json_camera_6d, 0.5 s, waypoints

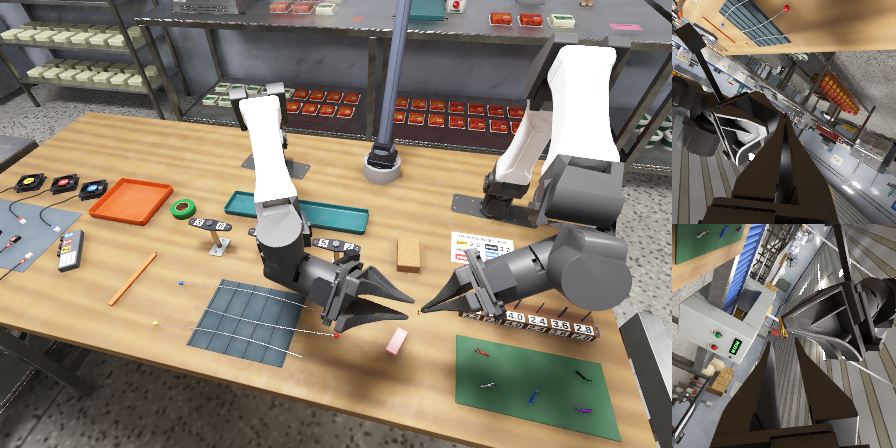R 96 118 497, 89 35 -28, 32 -94 -15, 22. L 134 121 500, -87 40 28, 29 88 -37, 2. Camera 619, -4 -68 -73
{"right": {"position": [0.096, 0.118, 0.497], "rotation": [0.313, -0.044, 0.949, 0.319, -0.936, -0.149], "gripper": 0.022}, "left": {"position": [0.134, 0.121, 0.500], "rotation": [0.399, 0.239, 0.885, 0.286, 0.885, -0.368], "gripper": 0.002}}

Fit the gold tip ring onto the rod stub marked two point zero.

{"right": {"position": [0.106, 0.121, 0.494], "rotation": [0.319, -0.050, 0.946, 0.319, -0.935, -0.157], "gripper": 0.022}, "left": {"position": [0.134, 0.121, 0.500], "rotation": [0.400, 0.237, 0.885, 0.288, 0.885, -0.367], "gripper": 0.000}}
